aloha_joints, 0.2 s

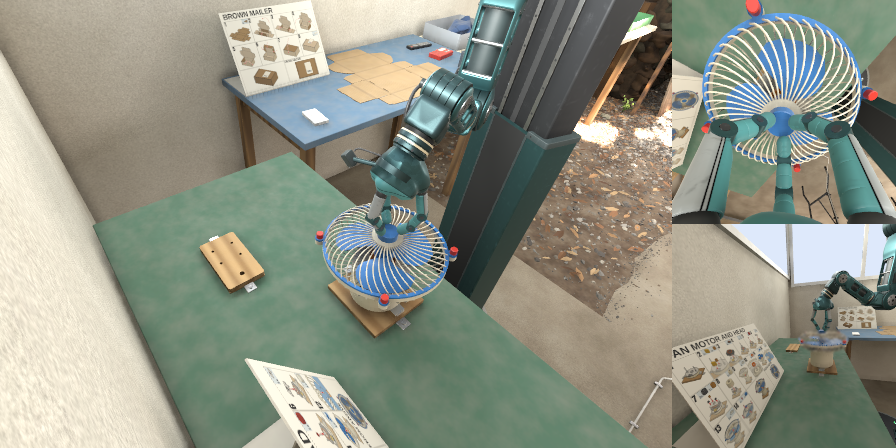R joints -37 -1 123 -13 -84 -164, 364 179 1003, 1 0 -100, -95 -30 -1, 23, tips 0 -21 153, 13 8 151, -20 11 153. Torso joints 828. Base. Camera 671 594 1479, -31 -65 -69, -92 38 5
[-0.639, -0.015, 2.153, -0.220, -1.462, -2.863, 0.15, 0.000, -0.021, 0.153, 0.013, 0.008, 0.151, -0.020, 0.011, 0.153, 0.828, 0.000, 0.000, 0.000]

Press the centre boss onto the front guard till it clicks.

[-0.633, 0.016, 2.225, -0.208, -1.568, -2.885, 0.34, 0.000, -0.037, 0.152, 0.034, 0.020, 0.152, -0.031, 0.018, 0.152, 0.827, 0.000, 0.000, 0.000]
